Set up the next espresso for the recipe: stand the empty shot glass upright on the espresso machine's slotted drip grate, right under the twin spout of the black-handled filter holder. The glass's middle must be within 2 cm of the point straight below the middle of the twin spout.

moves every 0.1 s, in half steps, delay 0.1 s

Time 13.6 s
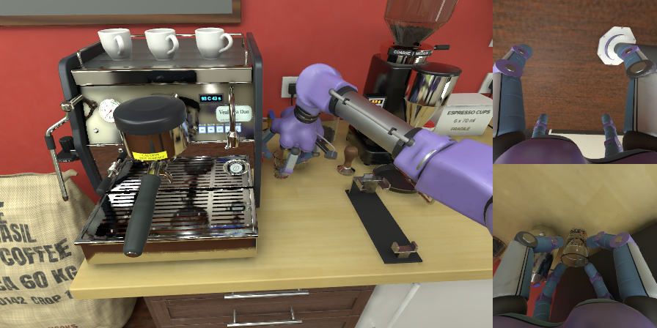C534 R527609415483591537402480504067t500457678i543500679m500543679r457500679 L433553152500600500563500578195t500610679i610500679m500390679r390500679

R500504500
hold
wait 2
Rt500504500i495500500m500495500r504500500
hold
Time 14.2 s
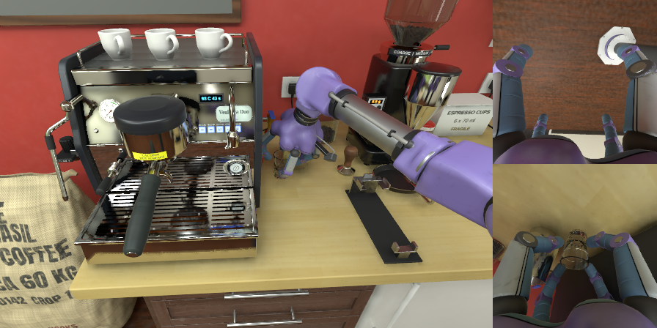C534 R527609415483591537402480504067t500457678i543500679m500543679r457500679 L433553152500600500563500578195t500610679i610500679m500390679r390500679

Rt500504500i495500500m500495500r505500500
Rt500504500i495500500m500495500r505500500
Rt500504500i495500500m500495500r505500500
Rt500504500i499500500m500499500r499500500
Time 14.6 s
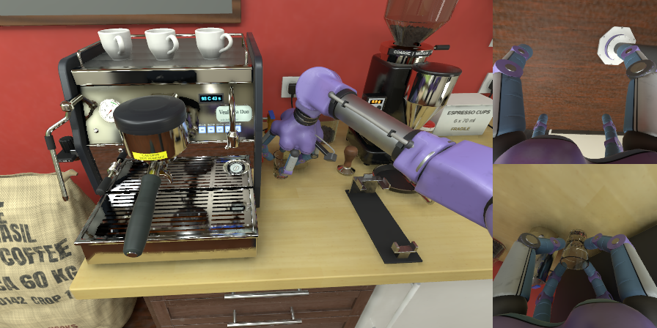C534 R527609415483591537402480504055t500463678i537500679m500537679r462500679 L433553152500600500563500578195t500610679i610500679m500390679r390500679

Rt500504501m500501500
Rt500501499i496500498m500496498r505500498
Rt500504498i489500496m500488496r514500496
Rt500509495i483500493m500481492r519500493
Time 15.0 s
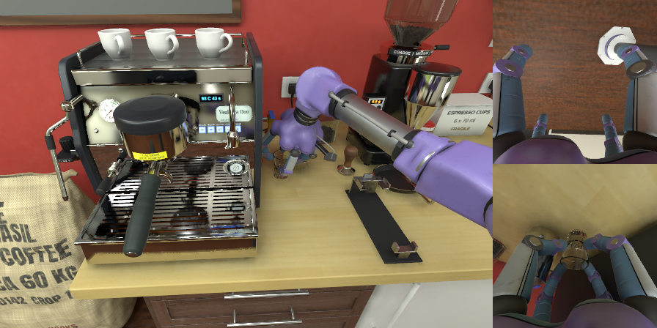C534 R527609415483591537402480504052t500465679i536500679m500537679r462500679 L433553152500600500563500578195t500610679i610500679m500390679r390500679

Rt500511495i481500492m500481492r519501492
Ri481501492
Rm499482493r518502493
hold
